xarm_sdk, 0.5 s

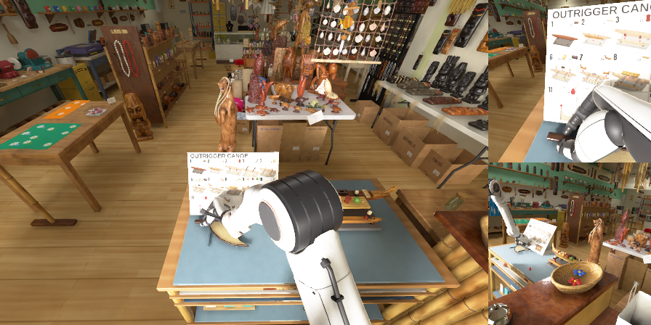R 459 568 32, -18 57 -80, 96 30 0, 4, tips 24 45 178, 23 76 178, 9 64 89, -14 61 79, -31 60 72. Base. Camera 20 191 804, 72 30 -62, 38 -92 0
arm.set_servo_cartesian([458.6, 568.2, 31.9, -179.9, -36.9, 107.1])
arm.set_gripper_position(24)
arm.move_thumb(24.3, 44.6, 177.7)
arm.move_index(23.2, 75.6, 177.8)
arm.move_middle(9.1, 64.1, 88.9)
arm.move_ring(-14.0, 60.8, 79.4)
arm.move_little(-31.3, 59.6, 72.3)
base.move(0.0, 0.0, 0.0)

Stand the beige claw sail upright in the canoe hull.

arm.set_servo_cartesian([486.5, 524.2, 80.2, -188.5, -34.5, 115.7])
arm.set_gripper_position(0)
arm.move_thumb(23.2, 71.0, 168.6)
arm.move_index(27.2, 54.9, 168.9)
arm.move_middle(9.0, 64.1, 88.7)
arm.move_ring(-14.2, 61.1, 78.9)
arm.move_little(-30.5, 59.0, 72.5)
base.move(0.1, -0.2, 0.0)
